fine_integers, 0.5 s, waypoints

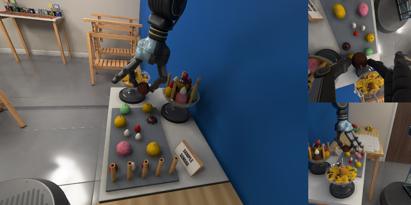R 725 15 191, -13 8 -99, -83 54 15, 43, tips 0 -34 175, 30 107 171, 0 32 178, -30 99 175. Camera 508 -415 462, 44 68 -59, 88 -46 12
72518,1512,19116,14535,-26948,-2046,4268,0,-3405,17543,3034,10704,17095,0,3193,17771,-3034,9876,17527

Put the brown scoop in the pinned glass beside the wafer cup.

73340,17376,29495,13087,-27747,-2133,2816,0,-1917,17152,3034,10790,17058,0,764,17031,-3034,9865,17535
